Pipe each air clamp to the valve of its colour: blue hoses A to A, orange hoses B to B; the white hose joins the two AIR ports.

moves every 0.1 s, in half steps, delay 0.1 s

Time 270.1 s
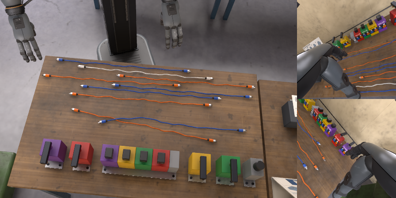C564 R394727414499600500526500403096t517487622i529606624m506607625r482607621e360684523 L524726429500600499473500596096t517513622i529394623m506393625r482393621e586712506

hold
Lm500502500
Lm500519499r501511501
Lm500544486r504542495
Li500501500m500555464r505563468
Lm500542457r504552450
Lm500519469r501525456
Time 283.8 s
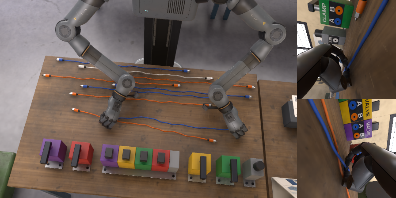C564 R455806364434573481503478403002t515531607i525556609m506544575r487540567e418747449 L615806355568573491490522597001t517468607i525443609m506456574r487459566e638736440

R522462497500472500500t504517493i499485491m500500497r500500497 L472460496500536500500t503489496i499512494m500500497r500500497
R528458496498464499500t503512495i499489493m500500497r500500497 L464458497500546500500t503493498i499509496m500500497r500500497
R535458494498460499500t503509496i499491494m500500497r500500497 L455460496500550500500t503491497i499510494m500500497e525446514
R540462488500458500500t503510495i499489493m500500497r500500497 L451464492500552500500t503489495i499512492m500500497r500500497
R543466483500456500500t504512494i499488492m500500497r500500497 L447466487500552500500t504487494i499513491m500500497
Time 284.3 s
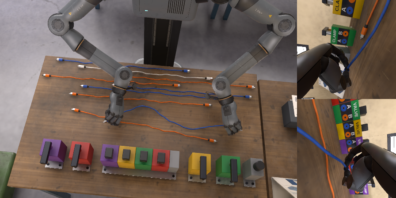C564 R462797362441573465528478407001t515533607i525556609m506544569r487540562e412739450 L607796353562572469521522595001t516467607i525444610m506456569r487459561e644726443

R545470482500456500500t504514494i499486491m500500497 L445472485500552503500t504485493i499515489m500500497r500499497
R545474482500458500500t505516492i499485489m500500497r500501498 L445474485500552503500t504484492i499516488m500500497
R546478480498458499500t505517491i499483488m500500497r500501498 L445478485500554503500t505483492i499517488r500499498
R546478477500458497500m500501498e494472488 L445480483500554500500t505483492m500499498r500499498
R545480474501458498500r500501499e498472483 L444482477500554500500
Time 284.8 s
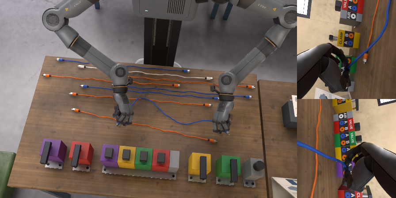C564 R476789356461572443566478428000t515533607i525556609m506544564r487541558e409732450 L589788348537572442567522571000t515467607i525444610m506456564r487458558e647717446

R543484470500458500500m500501499e502478481 L444484474500552503500
R543490468498458499500 L444488471500552503500
R540490465500458497500r500501499 L446492468500554500500
R535492459501458498500 L451494462500554500500
R530498455500460500500 L462500458502550501500
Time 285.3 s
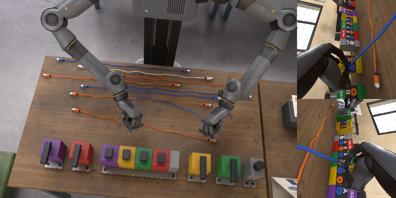C564 R488785347486572432588478458001t514533607i525556609m506545563r486542557e410727445 L573785340506572431593521530001t515467607i525444610m506455564r486458556e645721444

R518502464500470500500 L477502462500534503500
R507502475500484497500 L486502472500520503500
R500502490500494497500t505515492i499484489 L493500487
Rt505511495i499488492r500501500 L497498498500502500500t505487495i499514490r500499500
Rt504507497i499492495m500500499 Lt504492497i499510493m500499499r500499499
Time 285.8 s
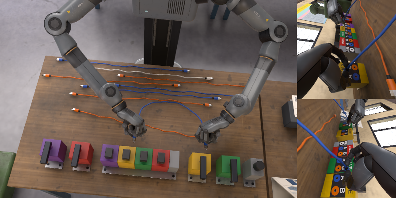C564 R492786339499572431594478475001t514533607i525556609m506545563r486543556e414728440 L568786333489573432597522509001t515467607i525444610m506455564r486458556e639735440

Lt504493498i500509494m500500499
R501500498 Lt503493497
Rm500500501
hold
hold
R498508499502498501500 L500506500502502501500
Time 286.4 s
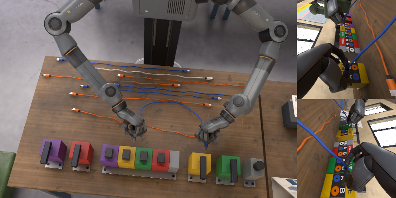C564 R492786339499572431594477475001t516533607i525556609m506545563r486543556e414728440 L568786333490572432597522509001t517467607i525444609m506455563r486457555e639735439

R498520496502496501500 L498518499503504500500
R499532492503494500500 L499532494506506499500
R497540488503492500500 L497540490508508499500
R495538484503494500500 L497540488508506499500e475526483
R496534479503496500500 L498534483506504499500e474524482
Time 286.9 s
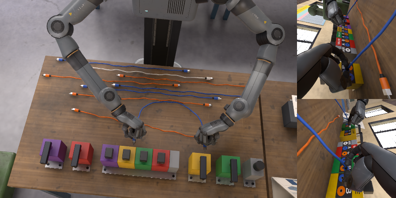C564 R492792338502574432595478479001t516533607i525556609m506545563r486543556e416732439 L568792332487575435598522505001t517467607i525444609m506455563r486457555e636738437

R498520480 L498522483
R499508484 L499508484
R499502489497500500500 L499502489497500500500
R499498489494500501500 L499498492492500501500
R496498489494500501500t502510496i499490494 L501500493490500500500
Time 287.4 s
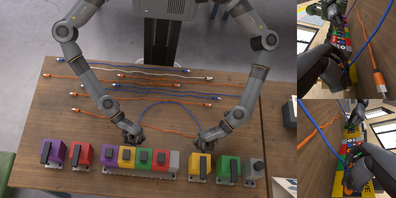C564 R491797334504574433596478481002t516532607i525556609m506545563r486543556e420736437 L567797328486576437598521504001t517467607i525444609m506455563r486457555e631742434

R499500492t502512495i499489493
Rt502514494i499487492 Lt502490497i499511493m500500501r500500501
Rt503516493i499486491 Lt502489496i499512492
Rt503518491i499484489 Lt503486494i499514490
R503498500500498500500 Lt503484492i499516488
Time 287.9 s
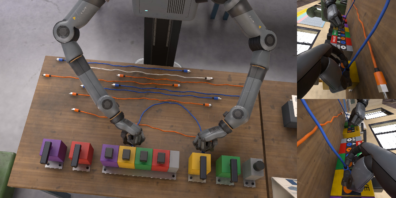C564 R491797333503573431596478481002t516532607i525556609m506545563r486543556e420738438 L567797327485574434598521502002t517468607i525444609m506455563r486457556e630744435

R502498507500496500500 Lt504482492i499517487
R504498505500494500500 L501498496
R504498498
R503498492 Lt504483492
R504498488
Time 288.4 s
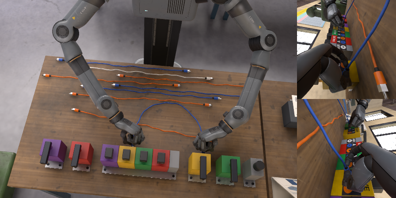C564 R491797333505573431596478484001t515532607i525556609m506545563r486543556e420738438 L567797327486574434598521503001t516467607i525444609m506455563r486457556e630744435

R504498488
hold
hold
hold
hold
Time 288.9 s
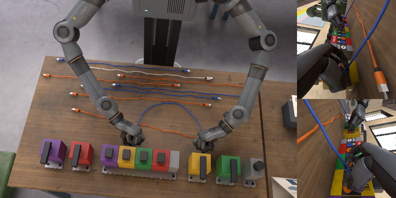C564 R491797332505573431596478484001t515532607i525555609m506545563r486543556e421738437 L567797327486574434598521503001t516467607i525444609m506455563r486457556e630744435

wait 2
R502498494t506522488i499481486r500499500 L499500494499498502500t505479489i499520484
R502500491500500500500t508530481i498474478r500499501 L498500493t507471481i498527475
R501500488t508531479i498473476 L497500488500498500500t507469480i498528474
R502498484t509532478 L498500483t508468479i498529473
Ri498473475
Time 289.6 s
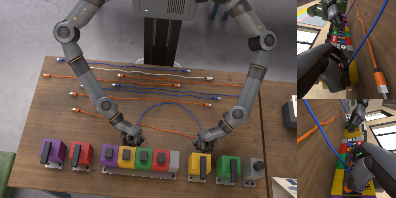C564 R490797332505573432596478483001t514533607i525555609m506545563r486543557e421738437 L567797327486573434598522504001t515467607i525444609m506455563r486457556e630744435

hold
hold
R504496482500506500500 L497502485500496500500
R503496480500512500500 L496504482
R502498474 L496504476499498502500
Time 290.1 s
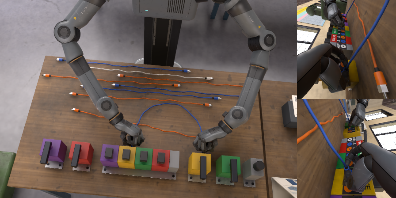C564 R490797332504573432596478481000t514533607i525555609m506545563r486543557e421738437 L567797327487574434598521505000t514466607i525444609m506455563r486457556e630744434

R502500468 L495502471
R500500467 L495502468t510470479i498528474
hold
R502498481 L497498485500500500500
R503496490 L498498493
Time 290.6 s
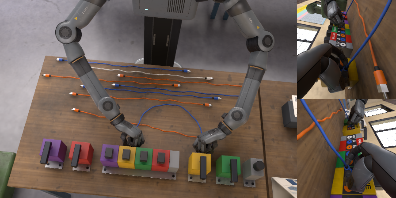C564 R490798331501573432595478478000t513534606i525555609m506545563r486543557e423739436 L567798325488573433597522506000t513465606i525444609m506455563r486457556e628746433

R503496492 L496498495
hold
hold
R502496494 L495498496500496500500
R501498498 L494498501500492500500
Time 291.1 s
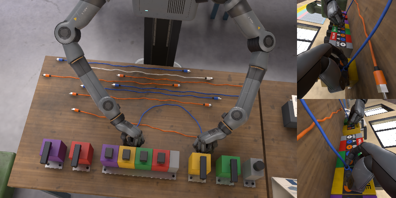C564 R490798331501573432595478477000t513534606i525555609m506545563r486543557e422739437 L567798325488573433597522507000t513465606i525444609m506455563r486457556e629745434

R503498502 L496496505
R504498505 L495496506
hold
hold
Rt508524486i498478482r500500499 Lt509477486i498523482
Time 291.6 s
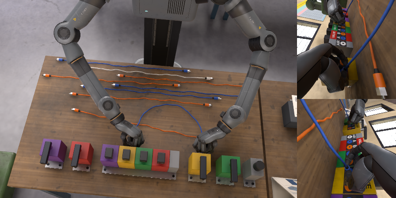C564 R490798331501573432595478477000t512535607i525555609m506545563r486543557e421739437 L567798326491573433597522511000t511464606i525445609m506455563r486457556e630745435

R505496504t503509496i499491495r500500499 Lt503492496i499509495
Rt500499500i500501500r500500501 Lt500501500i500499500
Rt500499500r500500501 Li500498500
Rt500498500i500502500 Lt501501500i500498500
Rt501498499i500502499 Lt501502499i500498499
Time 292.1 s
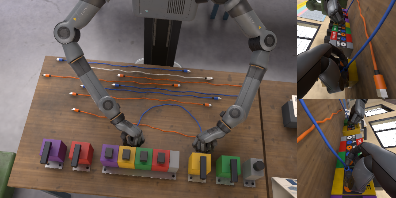C564 R490798331501573431595478478001t511533607i525556610m506545563r486542557e421738437 L567798326490573433597522510000t510466606i525444610m506455563r486457556e630744435

Rt502495499i501507499m500500502r500499501 Lt502505500i501494499m500500502r500501502
Rt504490500i501511500m500499505r500499505 Lt504512502i501488499m500501505r500501505
Rt505491501i501510500m500500506r500499505 Lt505509502i501490500m500502507r500501505
Rt504497501m500500506r500499506 Lt504505501i500495501m500501507r500501505
Ri500502500m500500506r500499505 Lm500500506r500501505
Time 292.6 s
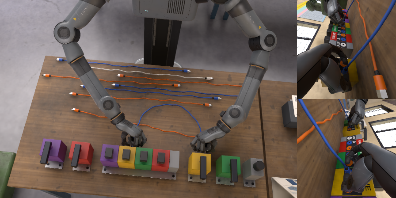C564 R491798332501573431595478478013t514524607i526565609m506544567r487541560e421738437 L567798326490573433597522510013t513474607i526434608m506456567r487458560e630744435

R500498500 L502498501t501499500r500501504
R499494502m500499503 L502496501r500501503
R495486506r500500501 L502486504m500500501
R489478514500502500500m500500501 L500478510499500502500m500500501
R468466528500510500500 L501470516487500513500
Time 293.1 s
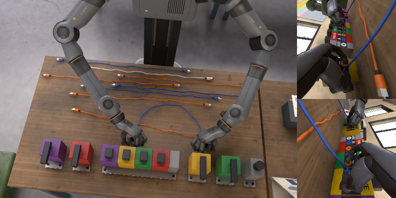C564 R491797332501573431595478478016t517524607i526569609m506544574r487540566e420737438 L567797326490573433597522510015t517476608i526432609m506456574r487459566e631743436

R446460544500518500500 L507468521476498527500
R436466549500534500500 L514472524477488530500
R436476547500548500500 L519478525482476526500
R436484544500554500500e468480544 L518486522491464521500
R432490541500554500500 L516496518499456517500
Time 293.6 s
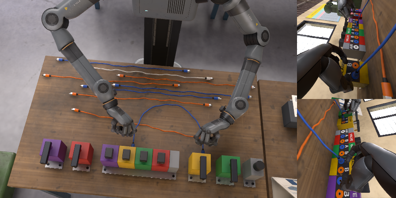C564 R477788343485573433587478456016t517524607i526569609m506544575r487540567e409730449 L569789331484560421590542513015t517476608i526432609m506456575r487460566e629756451

R432494541500554503500 L515500517505452514500
R432496541500554503500 L515502517507452511500
R432498541500554500500 L513506515511452509500
R431500540500556500500 L512510514512452507500
R431504540502556501500e499506512 L510512513515452504500
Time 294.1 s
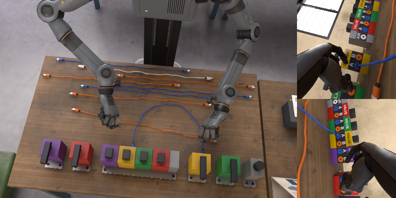C564 R457786355455573448555477420016t517524607i526569609m506544575r487540567e404728458 L574789336510563423570550550015t517476608i526432609m506456575r487460566e625763464

R431508540502556501500e501508506 L511514511516454499500
R431510540500556503500 L510516510517454498500
R431514540500556503500 L508518509516452495500
R432518538502554501500 L505516506519454492500e452522468
R433524537502554501500 L505516504519456489500e446520458
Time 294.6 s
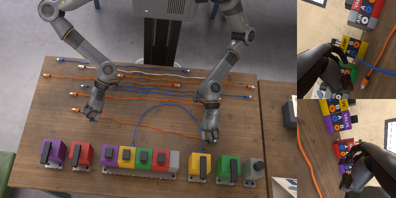C564 R438787367435573477509477403016t517524607i526569609m506544575r487540567e404731461 L578793340539572443541541581015t517476608i526432609m506456575r487460566e619768461

R439532533502556501500 L503518502518456486500e439520455
R444542530502554501500 L503520502518456484500
R461542521502536501500 L502518501515468487500
R480538510502518501500 L500514500509480492500
R494522505500508500500 L500506500504490495500
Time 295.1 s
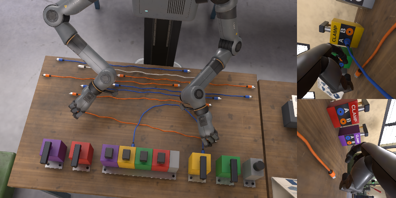C564 R423796376432573508466478409016t517524607i526569609m506544575r487540567e407738460 L580798342563573475511524596015t517476608i526432609m506456575r487460566e604772451

R500508503
hold
L500500500
R500502500t500502500i500497500 L500502500t501497500i500503500
R500516503t500505500i499495500 L500518503t501495500i500506500
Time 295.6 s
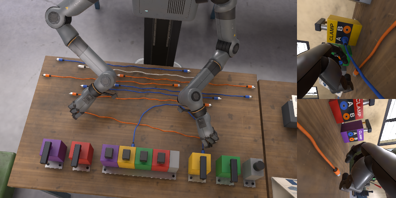C564 R422799377432573510463478410016t517524607i526568609m506544575r487540567e408740460 L580799342566572479507522597015t517476608i526432609m506456575r487460566e602773449

R501532506502502501500 L501534506500498500500
R502536504i499495500e511512493 L499538504500496500500i499506500
R502532501t500502500i499495500 L500532500i500506500
R500520500i499495500 L500520500t500499500i500506500
Rt500502500i499495500 L502510501t499498500i499506499
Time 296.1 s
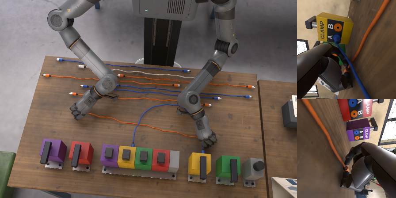C564 R422806378432572511462478410006t517529607i525561609m506544575r487540567e410743459 L580806343566572480505523597005t518471608i525441610m506456575r487460566e601773450

R502506501t501503501i500495500 Lt500497500i500506499
Rt501503500i500495500 Lt500501500i500501499
Rt501504500i500495500 Lt501494497i499507496m500500499r500500499
R502506501t501502499i500497498 Lt502486494i499514492m500500497r500500497
R507496501t501509496i499491494m500500497r500500498 L497498500501502498500t503481491i499518488
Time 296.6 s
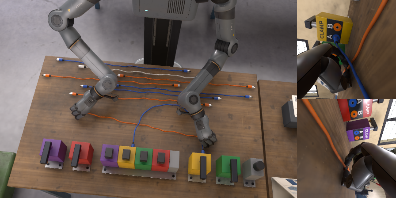C564 R422806378432572511462477410002t517531608i525557610m506544575r487540567e410743459 L580806343566572480505523597003t517469607i525444609m506456575r487460566e601773450

R514482498501496498500t503515492i499485490r500500497 L493488502502506497500m500500497r500500497
R526464490497480498500m500500497 L490478503505520494500i498518487m500500497r500500497
R539454485492464497500t502511495i499488493m500500497r500500497 L488470503506534492500t505482491m500500497
R552456482491452495500t502507497i499491495m500500497r500500497 L482466504507542491500i499519487m500500497r500500497
R560460475492446494500t502508497i499490495m500500497e475456513 L478464503509544489500t505486494i499516490m500500497
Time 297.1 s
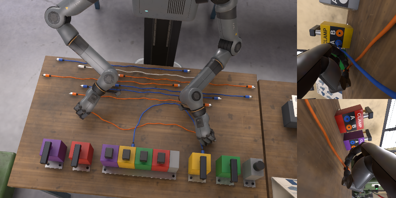C564 R429799375432574496479476405001t516533607i525556609m506544570r487540563e408739461 L578802343565570471523519596000t515467607i525445610m506456569r487460561e605772451

R562466469492442494500t503510496i499489493m500500497r500500497e477456510 L476468502509546489500t504490496i499512493m500500497r500499497
R564470466491442493500t503512495i499487492m500500497e481462511 L476470499509546489500m500500497
R567476466492442491500t504514494i499486491m500500497r500501497e485468509 L477472497509546489500t504487495i499513492m500500497r500499498
R568476464491442493500t504516493i499484489m500500497e489472504 L474472498509546489500t504486494i499515490m500499498r500499498e550460481
R565480462491442493500t505517492i499483488r500501498e494478498 L471474495509546489500t505484492i499517488m500499498
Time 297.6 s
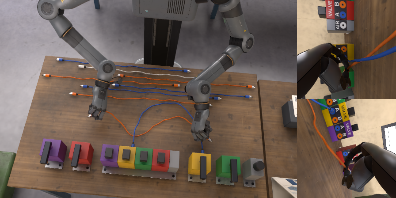C564 R447790365449575459527469409001t516533607i525556610m506544566r487541559e403730463 L571793342555567450562507578000t515467608i525445611m506456565r487458557e617766451

R565484459492442491500m500501498r500501498 L469476494509546489500t505482491i499518487r500499499
R564486456492442491500t505517491 L468480493509546489500t505481490i498519485
R564488456489444491500i499483487r500501499 L470482489507544491500
R556490460491450493500 L473486489509540492500
R547494466495458494500 L477490490508534493500
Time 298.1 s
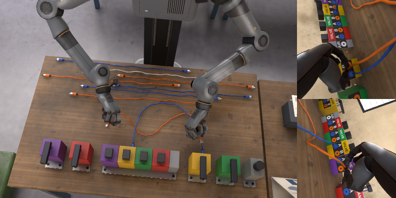C564 R466786353482573434566459437001t516533607i525556610m506545563r486542556e403728462 L562787339538566435589494546000t513467607i525445611m506455563r486457556e628754444

R544494463495460494500 L479494488508532493500
R539498457494458495500e578644523 L479496484506534492500t506486494i499515490
R530504452494456495500e596630501 L482498478506536492500t505488496i499513493
R526502457494462495500e578578475 L486502479508530493500t505486495i499514491
R518502464495476496500 L493504479505520496500
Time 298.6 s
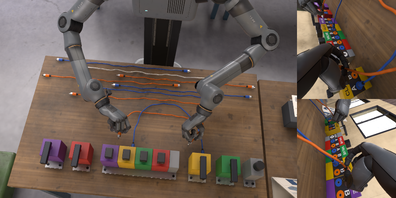C564 R478786342512569429583454469001t516533607i525556610m506545563r486543556e417754463 L556786335522567430598484515000t514462605i524450608m506455563r486457556e631741434

R508500476498490496500 L497504488503510500500t505487495i499513491
Lt505489496i499512492
Rt504513494i499486490 Lt504494498i499508495m500499499
Rt504508497i499490494m500500499r500501499 Lt504495499i499507496
Rt503507497i499491494
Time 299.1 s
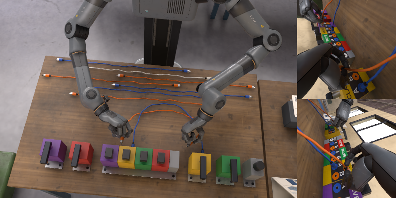C564 R479786338519568429584452476001t516533607i525556610m506545563r486543556e424759458 L555787332518569430598483508000t514462605i524450608m506455563r486457556e631737430

Rt503507497 Lm500500501
Rr500500501
L499498502
Lm500501501r500500501
R500500500 Lt504501500i500498498m500501504r500501504
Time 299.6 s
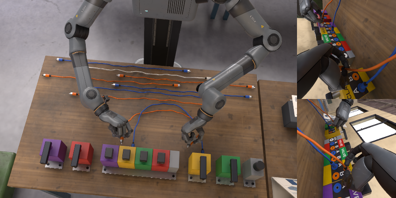C564 R479786338519568429584452476001t516533607i525556609m506545562r486543556e424759458 L555787332518569430598483509000t514462606i524450609m506454563r486457556e631737430

R500500500500498500500 Lt503509502i501487500m500502507r500503507
Lt503513503i502482500m500500506r500501506
Lt501511501m500500506r500500506
Lm500500506r500500505
Lr500501503
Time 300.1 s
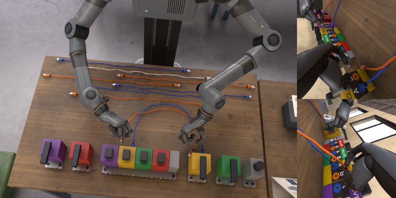C564 R479786338519568430584452476001t516533607i525556609m506545562r486544556e424759458 L555787332518569430598483509013t517474608i526433609m506456572r487459564e631737430

Lt500501500m500500502
hold
L500498500
L499494502
L495486506
L493476515
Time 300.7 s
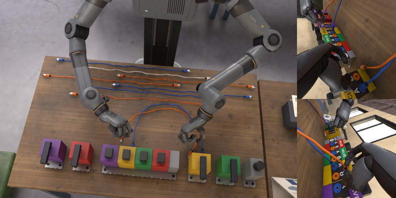C564 R480786338519568430584452476001t516533607i525556609m506545562r486544556e424759458 L555786333518569430598483509015t517476607i526431609m506456575r487460567e631737430

L495460532
L501460541
L509480535
L513500523
hold
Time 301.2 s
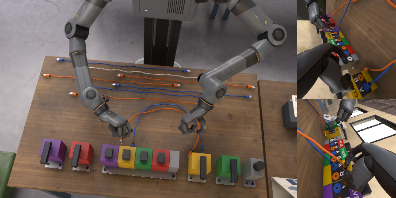C564 R479786338519568430584452476001t516533607i525556609m506545562r486544556e424759458 L554779340518569429598484509015t517476607i526431609m506456575r487460567e636733433

hold
hold
hold
L501508493502508504500
L504514482504514508500
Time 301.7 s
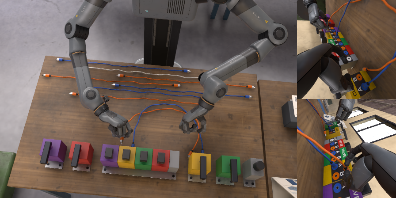C564 R479786338519568430584452476001t516533607i525556609m506545562r486544556e424759458 L555779341518569430598483509015t517476607i526431609m506456575r487460567e637733434

L504522472506518515500
L503528467508524519500
L505528464507526521500
L507526465505522519500e483484469
L503528470506520518500e476524482
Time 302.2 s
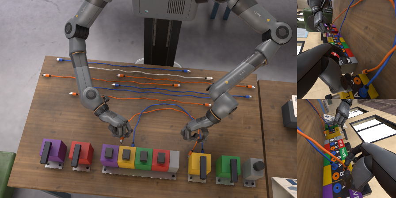C564 R480786338519568430584452476001t516533607i525556609m506545562r486544556e424759458 L555786334495573432599497489015t517476607i526431609m506456575r487460567e636725429

L498532473508526519500e461562485
L501540470509532525500e440580479
L501544476507530523500
L499538484505522516500
L502530494503512510500
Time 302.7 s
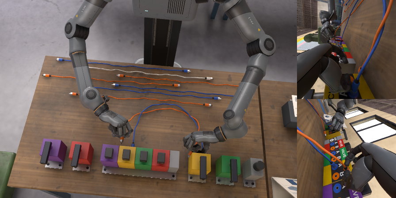C564 R480786338519568430584452476001t516533607i525556609m506545562r486544556e424759458 L555795326463573442592518465014t515475607i526431609m506456575r487460567e624738423

L502530497
Lt505502501
Lt507503502
Lt508504502
L508522493t509510502i501495500
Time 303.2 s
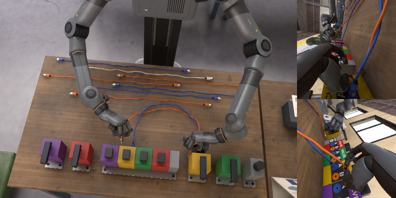C564 R479786339519568429584452477001t516533607i525556609m506545562r486544556e424759458 L554796327460572443590520462013t513473606i526431609m506456575r487460567e621740422

L506518495t510518504i501489502
L510510497506500502500t511527510i501485509
L517500501504498501500t512534514i501486515
R506502495 L526496502504492498500t512539509i501484513
L530498503502484494500t511538500i502483507
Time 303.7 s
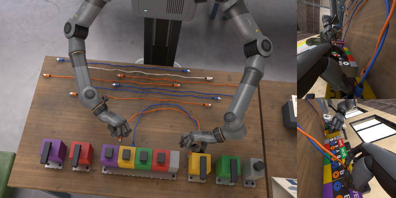C564 R478786338519568429584451476001t516533607i525556609m506545562r486544556e424759459 L552794327460573444590520461034t518486617i527415618m506456575r487460567e622739422

L528502499499482492500t506537489i501487501
Rt503507498i499490493m500500501 L528500499499482489500t504532487i501491498
R504500498 L530498501499480489500t501532488
L534498501497478488500
L538498499497480485500e528460509
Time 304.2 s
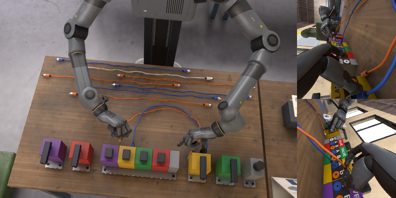C564 R478786338519568429584451476002t517532608i525556609m506545563r486544556e424759458 L554791329474575439596513475058t528502624i529399625m506456575r487460567e629735425

L540498498497480485500t497532486e526454505
L538500497497480485500t495535485
L536500495497480485500t490536483
R504500498 L512496504497484490500t491499501
R496500502 L504494508496486489500t494484509
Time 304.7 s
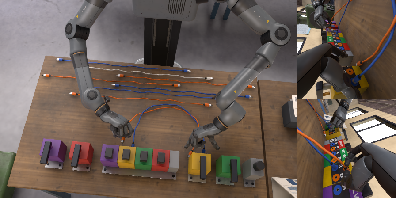C564 R481786337520568430585452477002t517532608i525556609m506545563r486544556e425759458 L563790329495576435600501493089t521534611i529399625m506456575r487460567e635726427

R489500504500502500500 L497494508497486488500t497482509
R492500504 L501496506497484488500t499489505
R497500500 L506496505497484490500
L512498504497484490500
R503500500 L514498505497482488500
